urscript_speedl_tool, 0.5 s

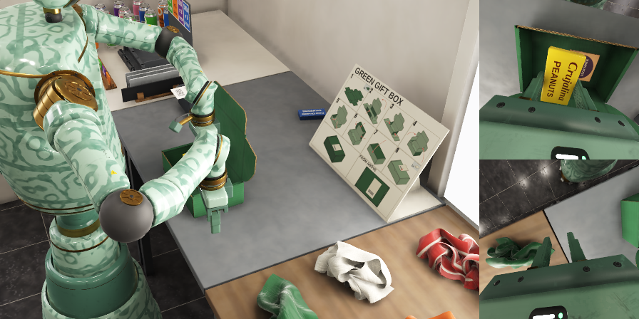R -67 914 1013, 0 100 1, -27 -1 96, 32. L -105 956 1332, 0 100 -1, -38 0 93, 54. Base. Camera 1903, 0 59 81, 100 1 0

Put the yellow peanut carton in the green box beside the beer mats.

speedl(in_tool([0.000, 0.000, 0.000, 0.00, 0.00, 0.00]), a=5) # right
rq_move(181) # right
speedl(in_tool([-0.015, -0.050, 0.032, 0.00, 0.02, -0.07]), a=5) # left
rq_move(136) # left
set_base([0.000, 0.000, 0.000])
